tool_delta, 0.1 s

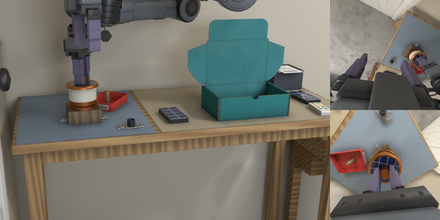R -239 329 1302, 0 100 0, -27 0 -96, 27. L -186 189 1096, 0 100 0, -47 0 88, 94. Base. Camera 453, 0 31 95, 100 -1 0

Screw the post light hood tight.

R500500500500500553473 L500500500 B500500500
